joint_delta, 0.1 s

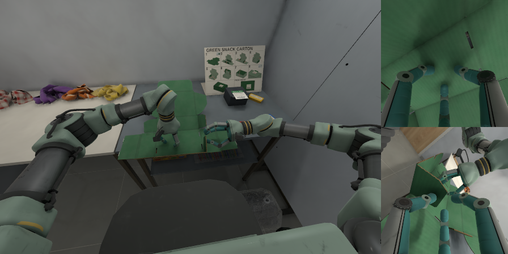R joints 71 63 -96 105 -22 44 124, 455 -137 872, 11 97 -22, 87 2 49, 33, tips 0 -27 145, 21 12 145, -20 12 144. L joints 79 16 -81 95 -141 119 126, 487 26 818, 0 0 -100, 1 100 0, 45, tips 0 30 147, 25 -16 147, -27 -16 146. Torso joints 266. Base. Head -8 46. Camera 102 -13 1303, 69 -9 -72, -14 -99 0

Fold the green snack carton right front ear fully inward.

R517446490479481520510510t500496503i506503502m495503502 L493500495495494494501499t500499500i497498501m498502502 B500500500
